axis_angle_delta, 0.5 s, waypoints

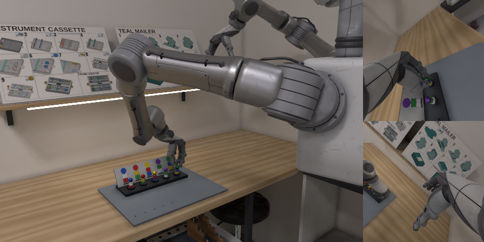R 545 -140 452, 0 0 -100, 100 0 0, 104, tips 9 -10 133, 25 112 135, 7 113 135, -11 113 131. L 621 43 64, 1 0 -100, -5 100 0, 4, tips 17 -41 134, 26 -64 135, 7 -59 133, -11 -45 63. Base. Camera -158 824 497, 67 -70 -23, -73 -69 -2

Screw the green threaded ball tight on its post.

right position: 0.0 0.0 0.0; thumb: 0.0 0.0 0.0
left position: 0.0 0.0 -0.2; rotation: 0.01 0.03 -1.00 21.1; gripper: 0.0; thumb: -0.2 -0.4 -0.1; index: -0.1 0.5 -0.2; middle: 0.0 -0.2 0.2; ring: 0.0 0.0 -0.1
base: 0.1 0.0 0.0
